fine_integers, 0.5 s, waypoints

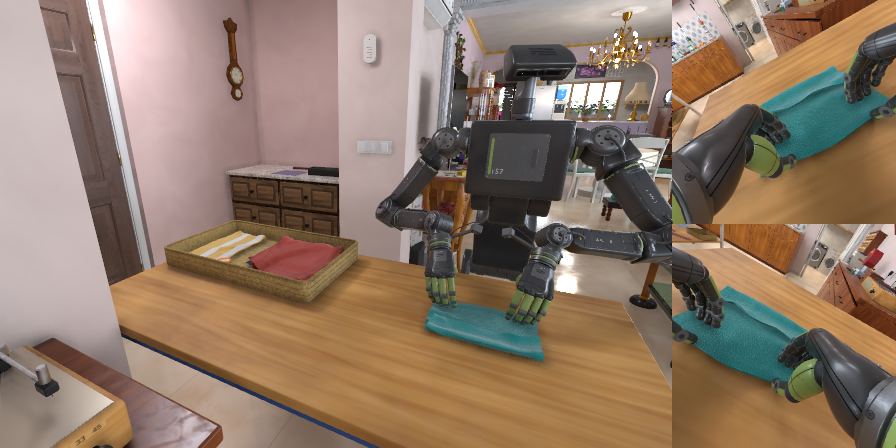R 438 -108 821, 10 26 -96, 99 6 12, 25, tips 15 27 124, 21 67 125, 4 67 125, -12 68 121, -28 70 109. L 436 39 821, 11 -26 -96, -99 5 -12, 26, tips 15 -27 124, 21 -67 125, 4 -67 125, -12 -68 122, -28 -69 109. Base. Camera 1284 -21 1295, -85 -44 -31, -46 89 -1
43792,-10778,82064,-20442,-22103,-3991,2537,1521,2685,12397,2108,6730,12496,361,6714,12528,-1236,6782,12143,-2795,6997,10949,43637,3855,82055,20623,-21949,4036,2585,1512,-2651,12444,2126,-6740,12541,380,-6733,12513,-1243,-6760,12175,-2757,-6940,10932,0,0,0

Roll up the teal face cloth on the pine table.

43806,-10718,81861,-20439,-22079,-3857,2546,1530,2684,12413,2105,6694,12495,364,6675,12526,-1249,6809,12139,-2790,7015,10950,43623,3842,81833,20583,-21876,3979,2615,1527,-2672,12480,2122,-6663,12540,382,-6713,12549,-1256,-6763,12187,-2802,-6884,10934,3,-2,0
